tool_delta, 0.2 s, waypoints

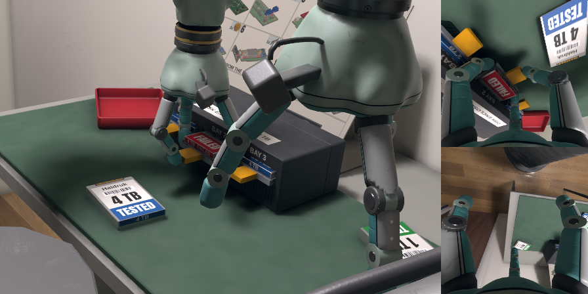R 95 233 398, 0 100 0, -31 0 95, 142, tips 0 -82 147, 71 41 147, -71 41 147. L -9 386 795, 0 100 -1, -77 0 -64, 63, tips 0 23 145, 42 -23 146, -42 -23 146. Camera 448, 4 43 90, 100 -9 0

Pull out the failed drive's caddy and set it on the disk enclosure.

R500500500500500500500 L500504500500500500485t500486494i479511495m522511495
